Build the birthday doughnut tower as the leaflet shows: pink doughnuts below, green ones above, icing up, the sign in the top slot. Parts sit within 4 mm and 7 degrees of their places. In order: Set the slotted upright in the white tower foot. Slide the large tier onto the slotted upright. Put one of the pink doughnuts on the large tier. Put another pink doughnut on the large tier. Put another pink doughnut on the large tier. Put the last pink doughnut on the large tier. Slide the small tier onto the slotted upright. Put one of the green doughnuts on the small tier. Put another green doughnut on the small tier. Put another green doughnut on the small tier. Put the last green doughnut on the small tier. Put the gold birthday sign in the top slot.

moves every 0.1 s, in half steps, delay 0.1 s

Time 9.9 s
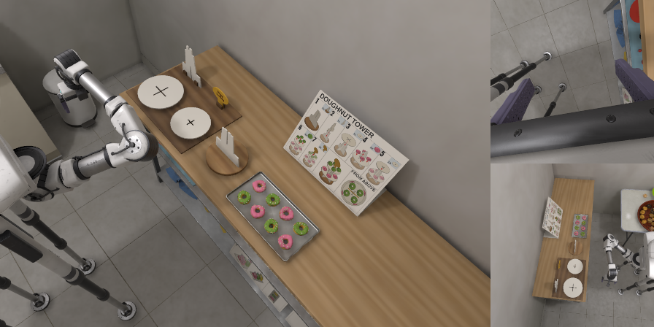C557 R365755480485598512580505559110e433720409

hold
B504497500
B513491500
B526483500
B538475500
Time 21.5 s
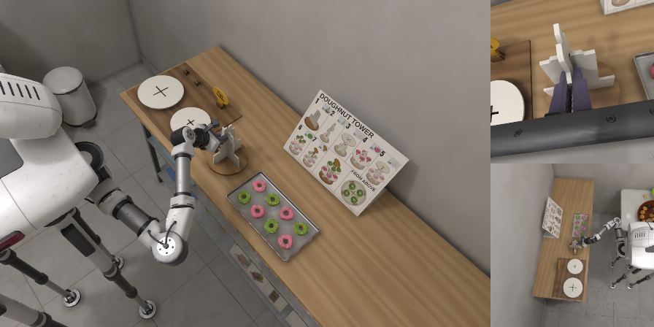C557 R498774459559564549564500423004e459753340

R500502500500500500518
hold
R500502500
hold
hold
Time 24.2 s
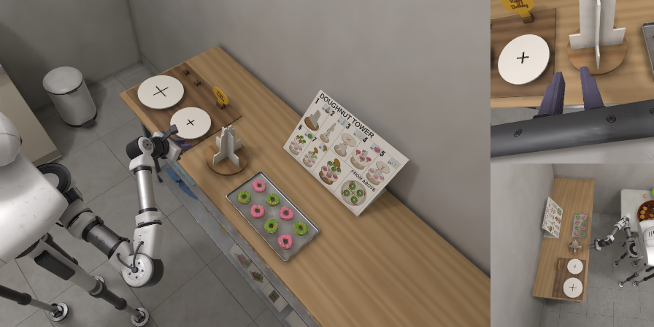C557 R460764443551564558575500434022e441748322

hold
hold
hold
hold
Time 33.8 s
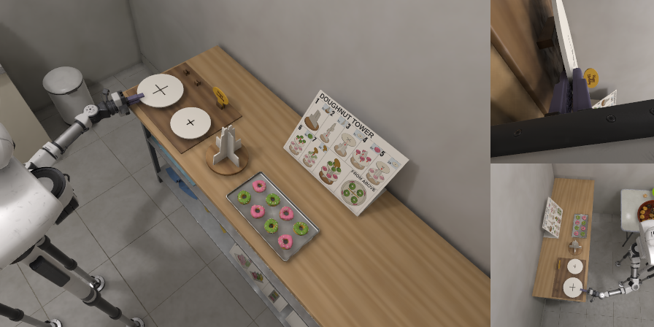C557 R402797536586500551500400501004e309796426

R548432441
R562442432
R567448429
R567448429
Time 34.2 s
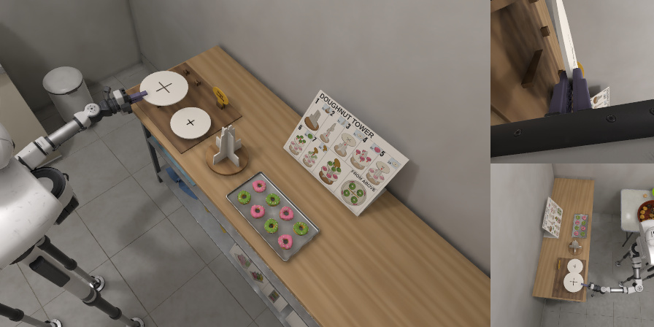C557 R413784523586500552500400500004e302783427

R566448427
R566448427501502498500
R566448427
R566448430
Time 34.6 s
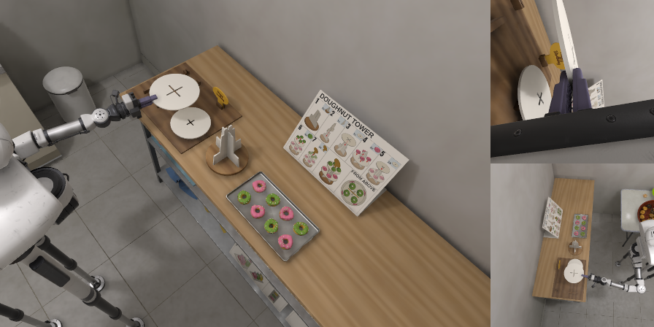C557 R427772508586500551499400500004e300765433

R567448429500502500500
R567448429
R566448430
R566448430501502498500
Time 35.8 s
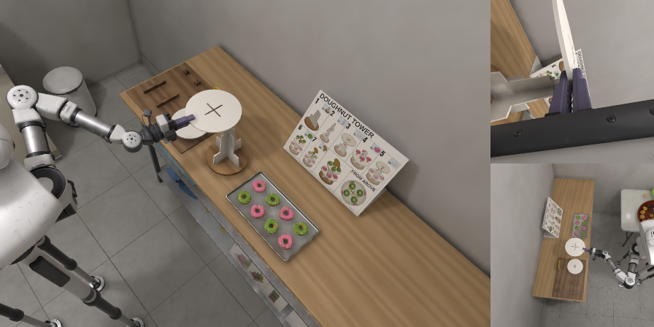C557 R472751461587499550499400500004e342726457

R551524444e587516528
R533518462
R516506482
R505502494
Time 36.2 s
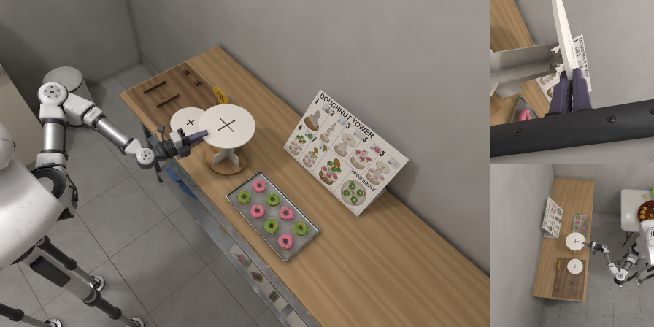C557 R482755450587499550499400500004e356729461

hold
hold
R500500503
R500502506503498500500
R499506504
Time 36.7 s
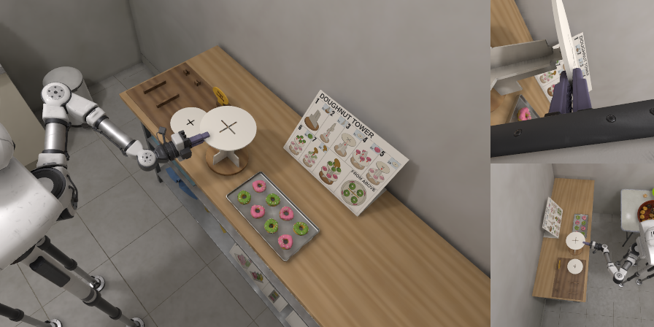C557 R482756450587499550499400500004e356729462

R500506500
R500502500
hold
hold
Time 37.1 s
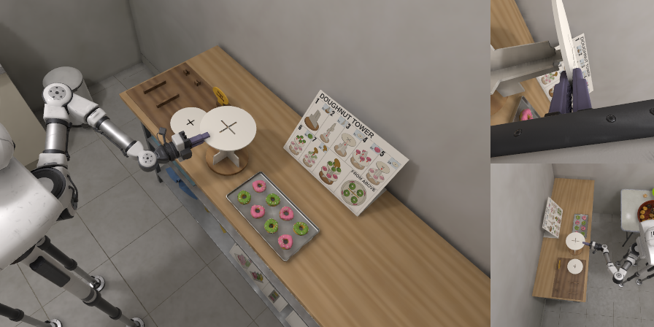C557 R482757451586499551499400499004e356730462

hold
R499500504498500499500
R498500509
R499500507
hold
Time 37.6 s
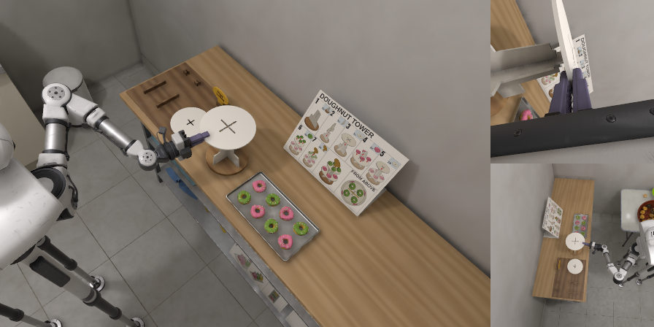C557 R482757452586499551499400500004e355730462

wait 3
R500500500
R500504500
R500510500
R500512500
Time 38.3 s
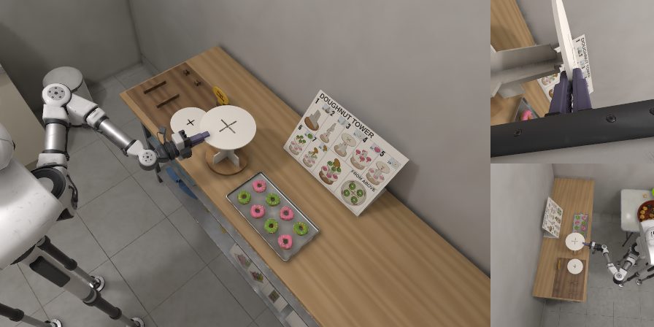C557 R482758452586499551499400500004e356731462

R500512500
R500510500
R500510500
R500510500
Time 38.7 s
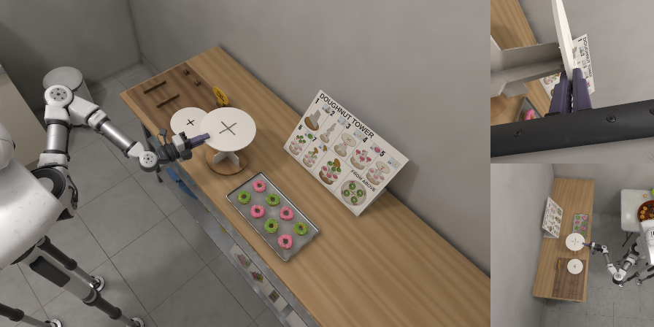C557 R482760452586499551499400500004e356733463

R500512500
R500512500
R500510500
R500510500e504502501
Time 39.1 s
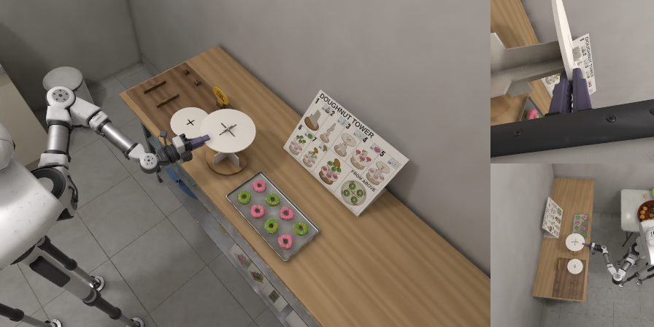C557 R482763452586499551499400500004e357735463

R498510499
R498510499
R500508500
hold
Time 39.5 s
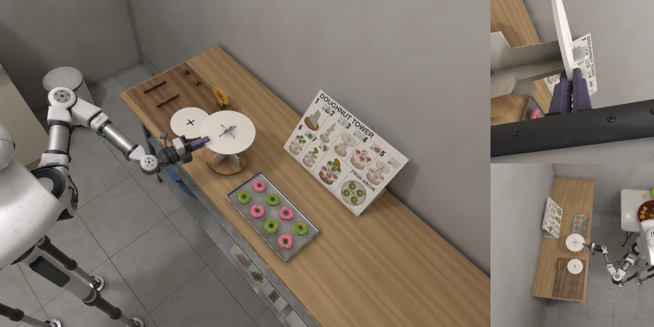C557 R482765452586499551499400500004e357736463

R501500498
hold
hold
R500508500
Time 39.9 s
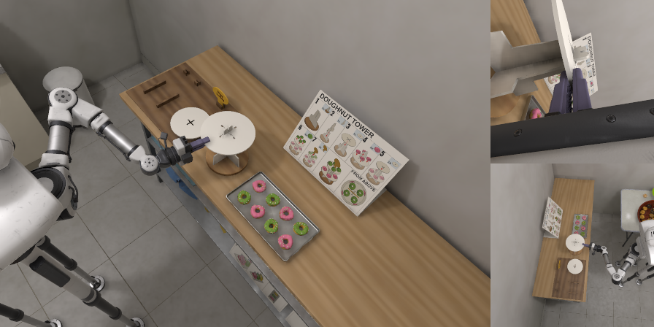C557 R482765452586499551499400500004e357736463

R500522500
R500536500
R500542500
R500542500e510528504
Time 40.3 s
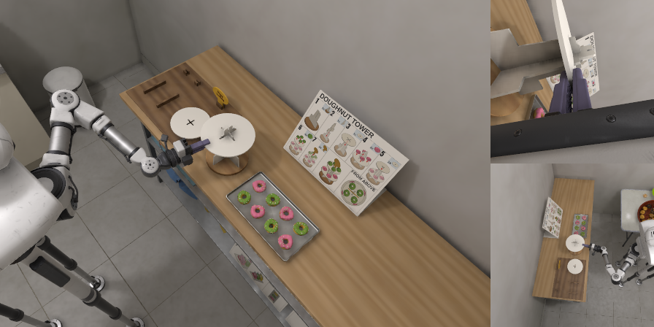C557 R482771452586499551499400500004e358742464

R500542500
R500544500
R500544500
R500542500
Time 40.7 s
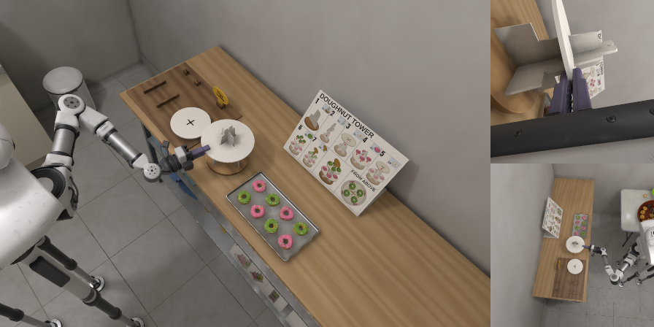C557 R482780452586499551499400500004e360749465

R500538500
R500532500e508520499
R500522500500500500514
R500512500
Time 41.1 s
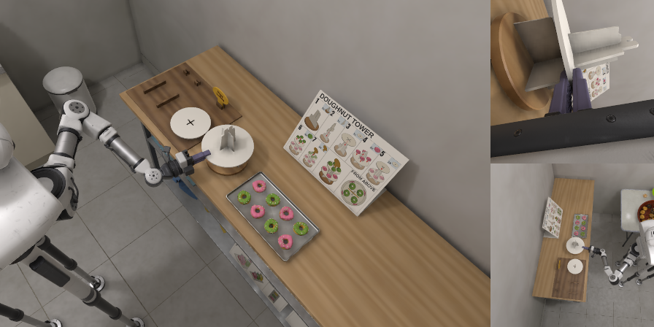C557 R482788452586499551499400500004e361754465

R500506500
hold
hold
hold
R482500490
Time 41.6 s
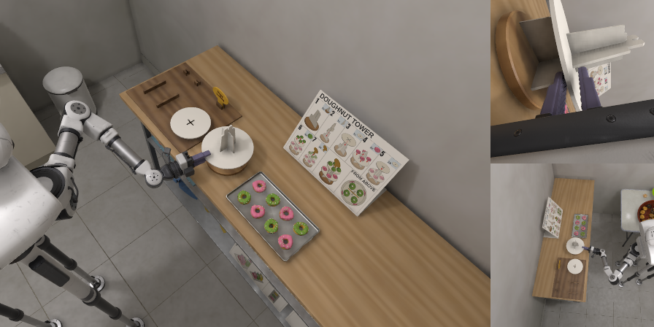C557 R482789452586499551499400500018e361754465

R464500477
R455496463506504502500e473488498
R460492452513512506500e477472499
R485488450521522513500e491450498
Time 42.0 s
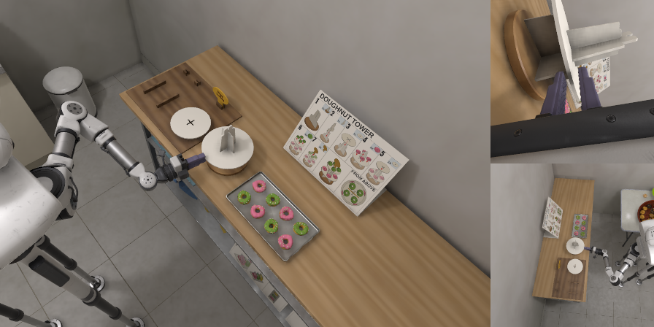C557 R475789446587499549501400497018e356752464

R514484451530528518540e513428501
R529484451535532520540e531414498
R532486451535534520540
R532486451537536519540e525426490
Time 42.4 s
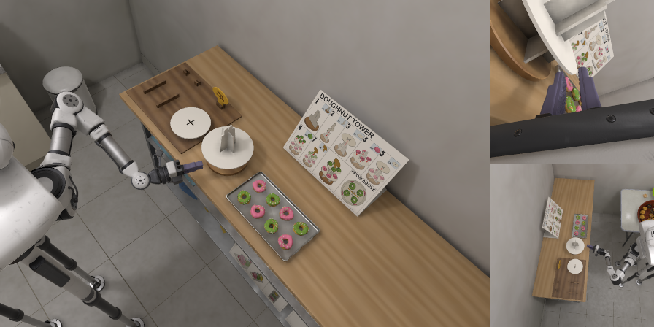C557 R478786435596502530511404474018e361736464

R534488452537536519540e514452491
R535492454538536517531e505474494
R535494454538536517500e511474494
R535496456538536514500e518474494
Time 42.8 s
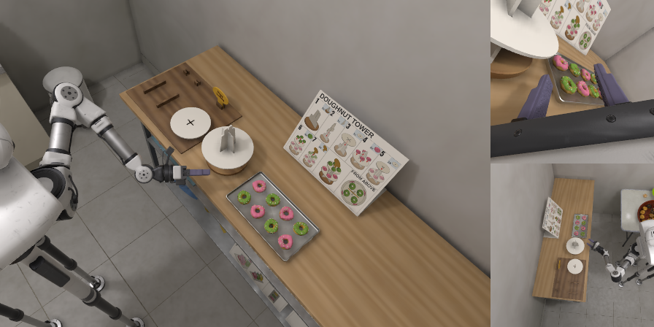C557 R485783425599511505512417445062e363727462

R537498458539536513500e522484496
R540502460538536512500e530486497
R541504459538536512500e542474491
R543508460539536510500e553468488
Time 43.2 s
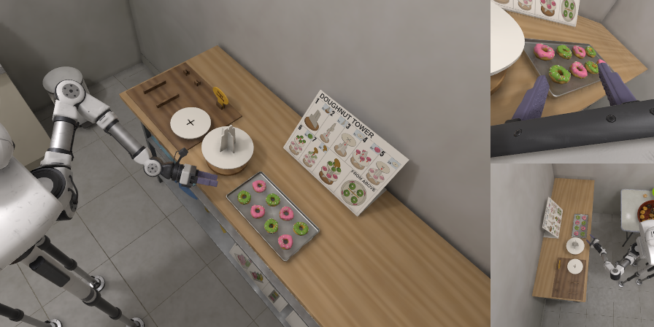C557 R494783416596522484501437422068e370723461

R546510463539536510500
R547512467537538509500
R549516468537538509500
R552520468537536509500
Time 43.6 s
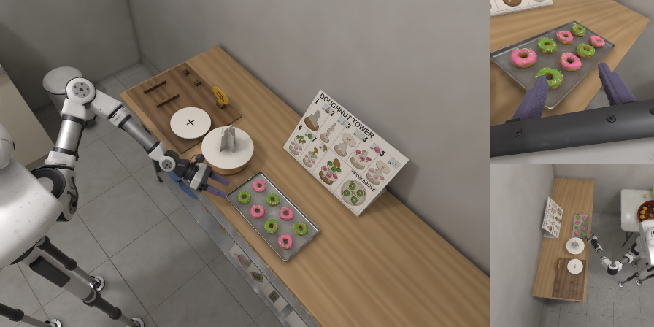C557 R504786408587535467481461410068e383719458

R557522468537536509500
R563528470539536510500
R568534474538536512500
R566536476535532512500e582538482
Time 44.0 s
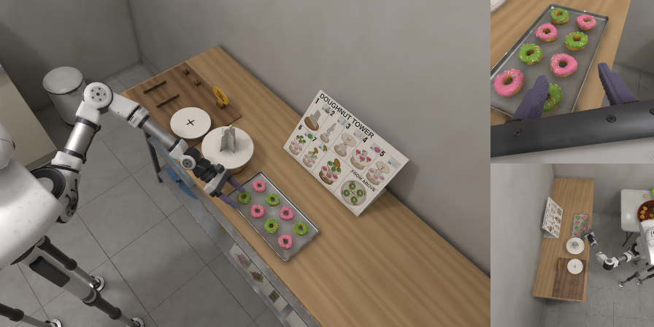C557 R516791401574552457459485410068e399723455

R562534480531526511500e580532475
R546526487523518510500
R529516491515512507500
R514508496
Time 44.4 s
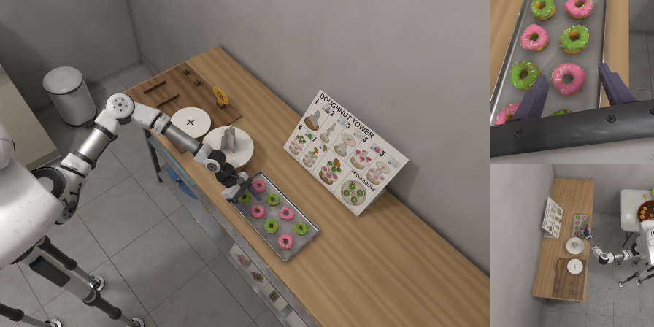C557 R528798397562566457444499417068e413729450

R506502500503502500500
hold
hold
R506508500
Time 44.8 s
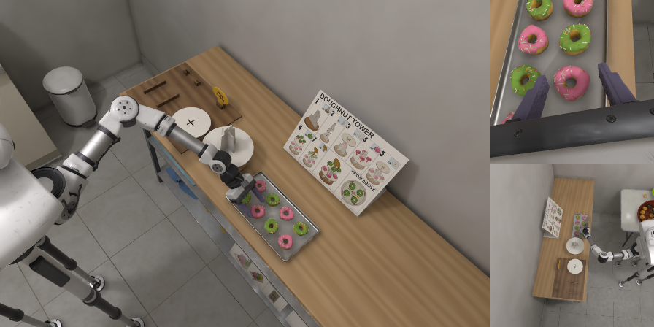C557 R529798397560567457442500418068e414729450

R511520502
R517534502
R516540503
R508536499
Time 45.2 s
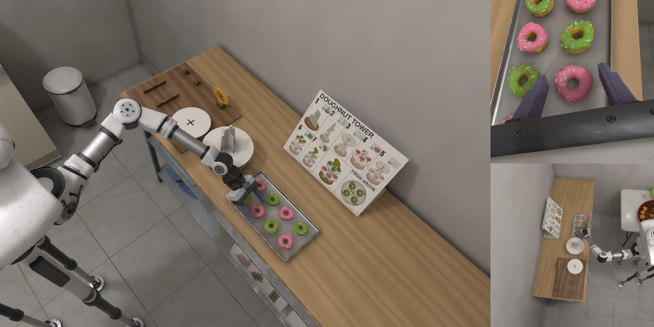C557 R532803397560567457442500418068e417734449

R503524500
R500514500
hold
hold
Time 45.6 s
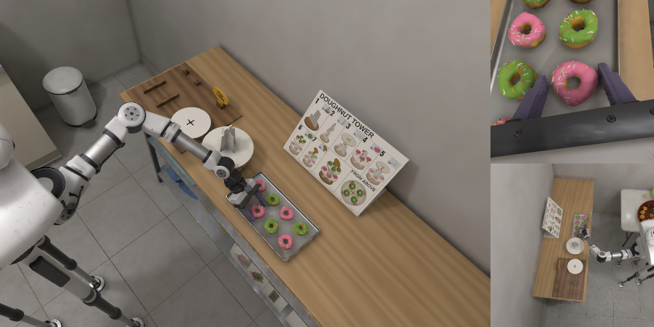C557 R533807397561567457442500418068e417736449

R500504500500498500479
hold
hold
hold
